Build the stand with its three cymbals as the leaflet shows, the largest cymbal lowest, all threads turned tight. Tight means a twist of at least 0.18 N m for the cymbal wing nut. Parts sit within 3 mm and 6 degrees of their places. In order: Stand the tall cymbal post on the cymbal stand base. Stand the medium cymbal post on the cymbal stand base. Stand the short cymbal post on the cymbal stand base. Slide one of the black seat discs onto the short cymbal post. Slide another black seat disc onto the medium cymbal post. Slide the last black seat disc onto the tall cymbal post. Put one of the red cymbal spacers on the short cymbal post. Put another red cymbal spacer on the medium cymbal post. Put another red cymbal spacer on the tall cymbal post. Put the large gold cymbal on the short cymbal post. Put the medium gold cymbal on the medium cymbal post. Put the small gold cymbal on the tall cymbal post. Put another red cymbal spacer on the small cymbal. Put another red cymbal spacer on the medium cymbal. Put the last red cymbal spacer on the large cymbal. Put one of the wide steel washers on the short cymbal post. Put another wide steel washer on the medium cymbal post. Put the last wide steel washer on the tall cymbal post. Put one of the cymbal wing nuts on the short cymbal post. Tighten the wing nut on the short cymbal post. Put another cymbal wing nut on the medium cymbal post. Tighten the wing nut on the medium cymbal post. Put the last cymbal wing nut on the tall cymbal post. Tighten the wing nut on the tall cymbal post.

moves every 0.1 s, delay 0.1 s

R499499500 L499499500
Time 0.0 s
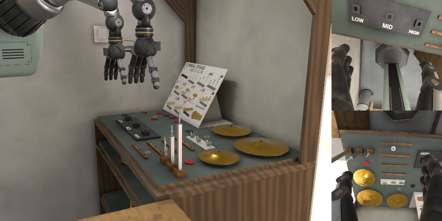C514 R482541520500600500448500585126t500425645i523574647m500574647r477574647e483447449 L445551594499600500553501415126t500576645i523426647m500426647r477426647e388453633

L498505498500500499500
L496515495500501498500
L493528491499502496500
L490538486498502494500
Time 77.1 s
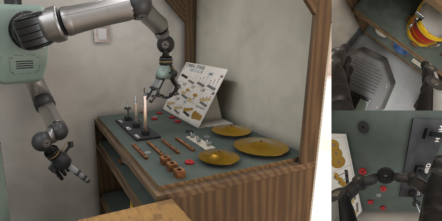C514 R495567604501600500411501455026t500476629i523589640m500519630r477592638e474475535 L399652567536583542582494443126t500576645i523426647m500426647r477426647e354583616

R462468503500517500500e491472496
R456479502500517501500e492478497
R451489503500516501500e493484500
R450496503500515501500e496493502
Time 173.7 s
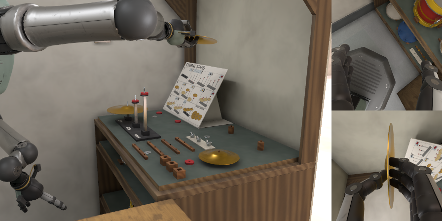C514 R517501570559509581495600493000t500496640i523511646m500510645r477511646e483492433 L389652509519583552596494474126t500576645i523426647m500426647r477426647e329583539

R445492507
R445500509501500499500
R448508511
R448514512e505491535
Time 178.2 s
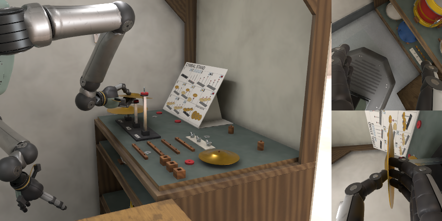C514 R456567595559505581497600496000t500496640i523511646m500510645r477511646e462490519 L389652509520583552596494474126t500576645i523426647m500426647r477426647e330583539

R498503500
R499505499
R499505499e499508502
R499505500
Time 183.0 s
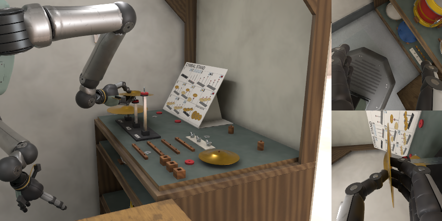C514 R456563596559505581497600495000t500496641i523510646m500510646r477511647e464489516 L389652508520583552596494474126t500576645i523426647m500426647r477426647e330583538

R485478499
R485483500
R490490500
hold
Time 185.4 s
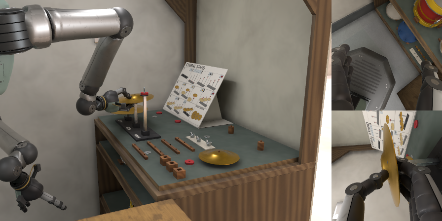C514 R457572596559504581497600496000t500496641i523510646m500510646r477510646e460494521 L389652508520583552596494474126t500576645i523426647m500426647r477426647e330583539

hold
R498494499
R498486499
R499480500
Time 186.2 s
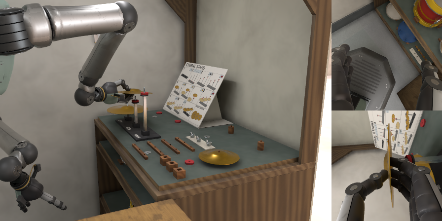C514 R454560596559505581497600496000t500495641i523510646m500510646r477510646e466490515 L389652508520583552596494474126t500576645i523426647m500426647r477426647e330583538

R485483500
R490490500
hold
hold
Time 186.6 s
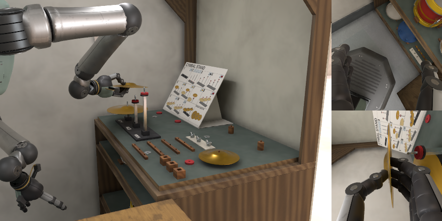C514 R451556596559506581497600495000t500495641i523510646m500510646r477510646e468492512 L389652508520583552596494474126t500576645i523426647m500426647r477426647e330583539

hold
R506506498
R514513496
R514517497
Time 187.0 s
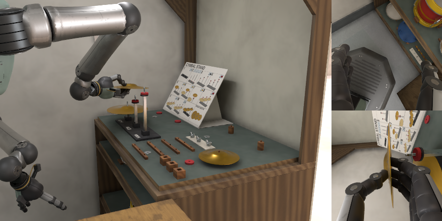C514 R454559595559505581497600496000t500495641i523510646m500510646r477510646e466490514 L389652508520583552596494474126t500576645i523426647m500426647r477426647e330583539

R509518498
R504517498
R501515498
R499509499
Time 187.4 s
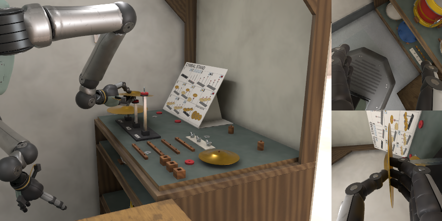C514 R457567595559505581497600496000t500495641i523510646m500510646r477510646e463491518 L389652509520583552596494474126t500576645i523426647m500426647r477426647e330583538

hold
hold
R498501499
R498504499
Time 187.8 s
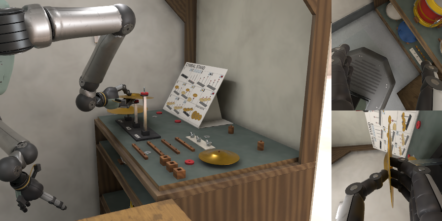C514 R457568595559505581497600496000t500495641i523510646m500510646r477510646e462492519 L389652508520583552596494474126t500576645i523426647m500426647r477426647e330583538

R499505500
R499505500
R498505499
R498504499
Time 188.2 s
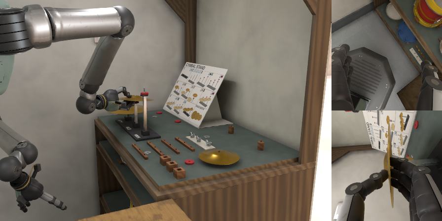C514 R457571595559505581497600496000t500495641i523510646m500510646r477510646e461494520 L389652509520583552596494474126t500576645i523426647m500426647r477426647e330583538

R499502499
hold
hold
hold
R498501500
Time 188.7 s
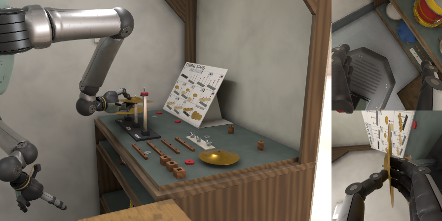C514 R457572595559505581497600496000t500495641i523510646m500510646r477510646e461494520 L389652509520583552596494474126t500576645i523426647m500426647r477426647e330583539

R498504500
R499506499
R499506499t500511494i500491496m500494498r500491496
Rt500504498i500497499m500498499r500497499
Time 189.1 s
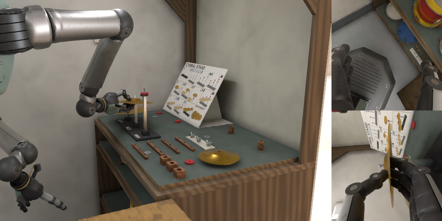C514 R457574595559505581497600496000t500495641i523510646m500510646r477510646e460496522 L389652509520583552596494474126t500576645i523426647m500426647r477426647e330583539

Rt500499500i500501500m500501500r500501500
R499499500
Rt500499500
Rt500499500i500500499m500501500r500501500
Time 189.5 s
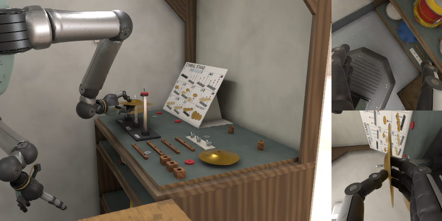C514 R457575595559505581497600496000t500494641i523512647m500511646r477512647e459496522 L389652508520583552596494474126t500576645i523426647m500426647r477426647e330583538

Rt500497500i500503500m500503500r500503500
Rt500490502i500507500m500508500r500507500
Rt500485502i500511500m500510500r500509499
Rt500484503i500510500m500511501r500510500
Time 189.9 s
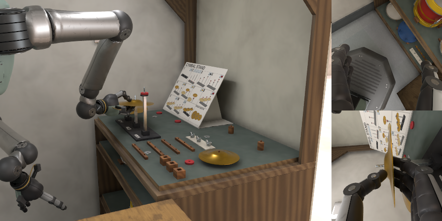C514 R457575595559505581497600496010t500489642i523517647m500516646r477517647e459496522 L389652509520583552596494474126t500576645i523426647m500426647r477426647e330583539

Rt500488502
Rt500492501m500504500
hold
hold
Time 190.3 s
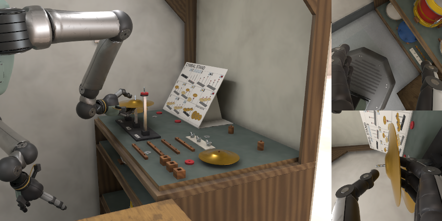C514 R457575595559505581497600496032t500475644i523525647m500525647r477525647e459496522 L389652508520583552596494474126t500576645i523426647m500426647r477426647e330583539

hold
hold
R490499488
R481499476
R478499471e513519488
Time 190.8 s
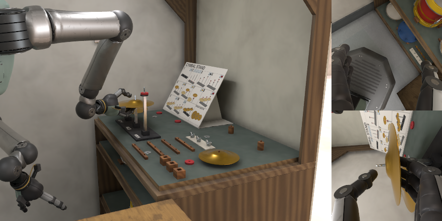C514 R454575591559505581497600496034t500473645i523525647m500525646r477525647e461498520 L389652509520583552596494474126t500576645i523426647m500426647r477426647e330583539

R479496472t500499500i500501500m500501500r500501500
R486484478499499500500
R493468484499497501500t500498500i500502500m500502500r500502500e518487477
R501455491498496502500r500502500e521472470
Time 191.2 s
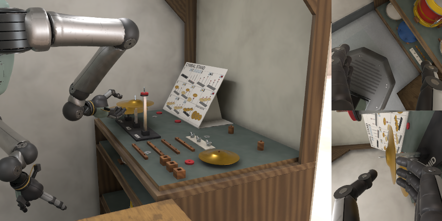C514 R448571581558507581497600494035t500473645i523526647m500526646r477526647e469500512 L389652508520583552596494474126t500576645i523426647m500426647r477426647e330583539

R507448495498496502500t500498500i500502500m500502500r500502500e520459468
R509445497498496502500t500498500i500502500m500502500r500502500e516454464
R509444497497496502500t500498500e513454458
R509446497497496502500t500497500i500502500m500502500r500503500e510458455
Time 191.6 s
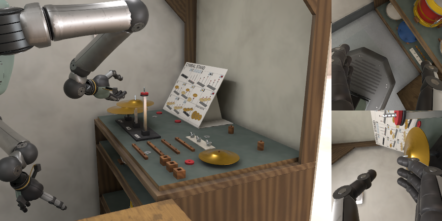C514 R451549578552512584494599490040t500471645i523528647m500528646r477528647e477482495 L389652508520583552596494474126t500576645i523426647m500426647r477426647e330583539

R510446497497496501500r500502500e506460454
R510444497497496502500t500497500i500503500m500503500r500503500e499458451
R510445497497496502500i500502500m500502500r500501500e499466446
R509446497497496502500t500496500i500504500m500504500r500503500e503485441
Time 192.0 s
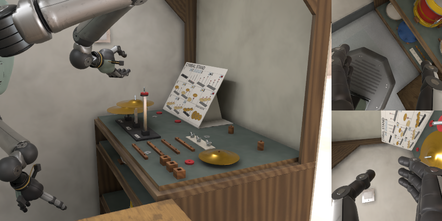C514 R456525577547517587492599485045t500468645i523530647m500530646r477531647e478465474 L389652508520583552596494474126t500576645i523426647m500426647r477426647e330583539

R511445496497495502500t500498500i500502500m500502500r500502500e503495442
R513445495496495501500t500495500i500504500m500504500r500505500
R514447496496495501500t500498500i500502500m500501500r500502500
R514452496497496502500t500495500i500504500m500504500r500504500
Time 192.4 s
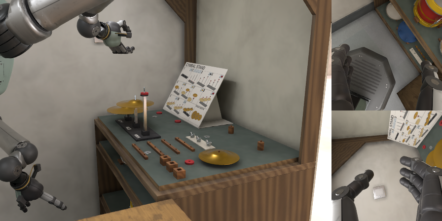C514 R461502575540522589491597479051t500465645i523534647m500534646r477534647e479463451 L389652508520583552596494474126t500576645i523426647m500426647r477426647e330583539

R515459495497496502500t500498500i500502500m500502500r500501500
R515473495498497501500t500495500i500505500m500505500r500505500
R516487495498497501500t500499500i500502500m500502500r500502500
R516505495498497501500t500496500i500504500m500505500r500505500e502516483
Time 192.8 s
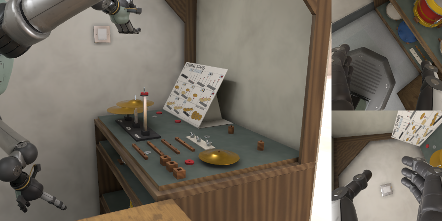C514 R469488573535527590490596475058t500461645i523537647m500537646r477537647e478467440 L389652508520583552596494474126t500576645i523426647m500426647r477426647e330583539

R516521495498497500500t500498500i500501500m500502500r500502500
R516535494497497500500t500495500i500504500m500505500r500504500
R516547494496496501500t500498500i500501500m500501500r500501500
R515551494497495502500t500496500i500505500m500504500r500504500
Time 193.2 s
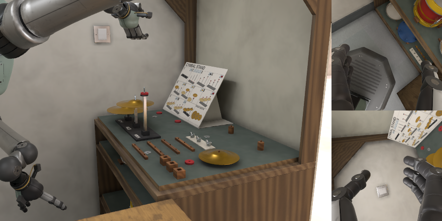C514 R476499571530531590491595470065t500458645i523540647m500541646r477540647e481478434 L389652508520583552596494474126t500576645i523426647m500426647r477426647e329583539

R513551494497495501500t500499500i500502500m500501500r500501500
R512552494496495501500t500495500i500505500m500504500r500505500
R511552495496495501500t500498500i500501500m500501500r500501500
R510552496497496501500t500495500i500504500m500504500r500504500
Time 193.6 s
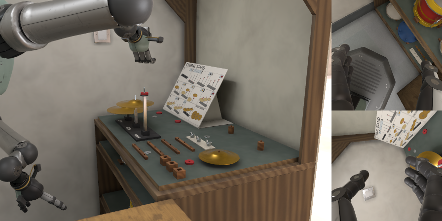C514 R483522569523537590491593464070t500455645i523544647m500543646r477543647e481490429 L389652508520583552596494474126t500576645i523426647m500426647r477426647e329583539

R510552496497496501500t500499500i500501500m500501500r500501500
R510553496496495500500t500496500i500504500m500504500r500504500
R510553495496495500500t500499500i500501500m500501500r500501500e503516504
R509551496497496501500t500495500i500504500m500505500r500504500e504517506
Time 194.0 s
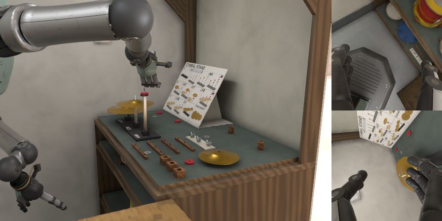C514 R488545568517542589493591459076t500452645i523546647m500546647r477546647e482496429 L389652508520583552596494474126t500576645i523426647m500426647r477426647e329583539

R509551496497496501500t500499500i500501500m500501500r500501500e504514509
R508549496497496500500t500496500i500504500m500504500r500505500e503512512
R507543496497497500500t500496500i500504500m500503500
R503525498498498500500i500503500m500503500
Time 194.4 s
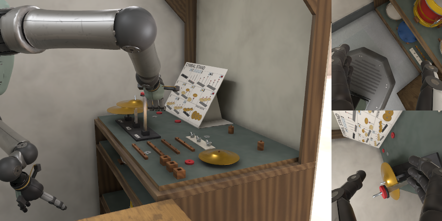C514 R492567566511546588495589455082t500450645i523549647m500549647r477549647e484502434 L389652508520583552596494474126t500576645i523426647m500426647r477426647e329584539

R500508499
hold
hold
B500500499
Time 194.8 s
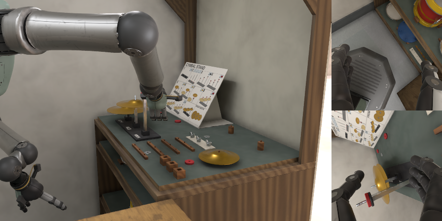C514 R493572566510547588495588454086t500447645i523551647m500551647r477551647e484502435 L389652508520583552596494474126t500576645i523426647m500426647r477426647e329584539

B501501492
B502504480
B503507465
B504509452
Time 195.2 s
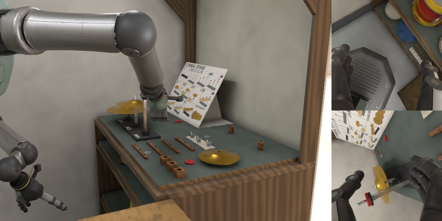C514 R496572561513547587493588454086t500447645i523551647m500551647r477551647e480502428 L389652508522583551595494470126t500576645i523426647m500426647r477426647e332584541

B505511441
B506513433
B506514429
B506514427
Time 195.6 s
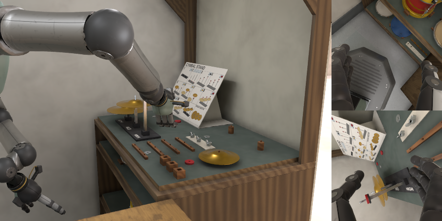C514 R506572537529547584485588456086t500447645i523551647m500551647r477551647e465502408 L391652503531583547588494453126t500576645i523426647m500426647r477426647e341584547

B507513428
B506512434
B505511440
B504509451
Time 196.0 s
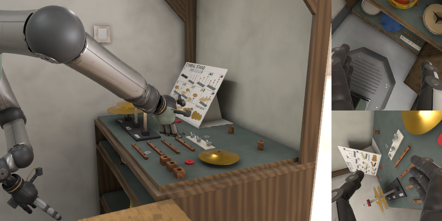C514 R511572507546547576476588460086t500447645i523551647m500551647r477551647e446502390 L393652498540583539577494436126t500576645i523426647m500426647r477426647e352584551

B504507463
B502504478
hold
hold
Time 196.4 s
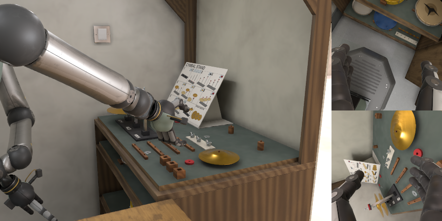C514 R512572494553547571472588462086t500447645i523551647m500551647r477551647e438502384 L393652496543583535570494429126t500576645i523426647m500426647r477426647e357584552

hold
hold
R499499501t500501500r500499500
R501500501t500499500i500501500m500501500r500501500
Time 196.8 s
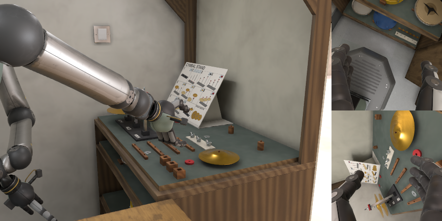C514 R512572494553547571472588462086t500447645i523551647m500551647r477551647e438502384 L393652496543583535570494429126t500576645i523426647m500426647r477426647e356584552

R509506502t500497500i500503500m500503500r500503500
R518512503t500498500i500501500m500501500r500501500
R527518504t500496500i500504500m500504500r500504500
R533522505t500499500i500501500m500501500r500501500
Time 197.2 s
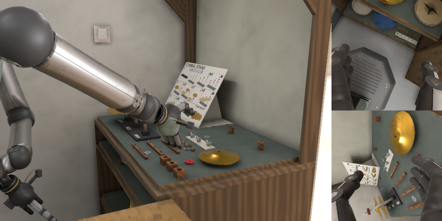C514 R520577495552547571472588462090t500445645i523553647m500553647r477553647e443504390 L393652496543583535570494429126t500576645i523426647m500426647r477426647e356584552

R534522506t500496500i500504500m500504500r500503500
R529519505t500499500i500501500m500501500r500501500
R520513503t500496500i500504500m500504500r500504500
R511507501
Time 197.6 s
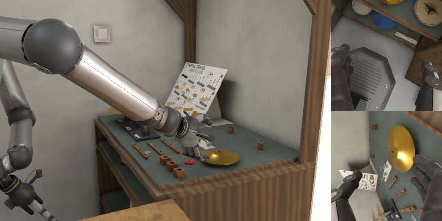C514 R533586497552547571472588462095t500443645i523556647m500556647r477556647e451508400 L393652496543583535570494429126t500576645i523426647m500426647r477426647e356584552

Rm500502500
hold
hold
R499499501
R500501502
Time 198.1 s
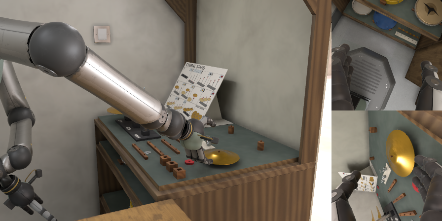C514 R534586497552547571472588462099t500441645i523558647m500558647r477558647e451509401 L393652496543583535570494429126t500576645i523426647m500426647r477426647e356584552

R502508504
R505516508
R508516511
R510511513t500501500i500500499m500499500
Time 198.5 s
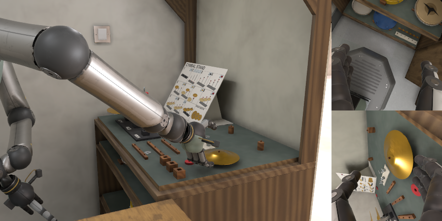C514 R536591500552547571472588462099t500441645i523558647m500558647r477558647e454512406 L393652496543583535570494429126t500576645i523426647m500426647r477426647e356584552

R509505513i500499500r500499500
R507501513t500503500m500501500
R505501510500500499500t500503500i500497500m500501500r500497499
R503502507501500499500t500505501m500498500r500499500
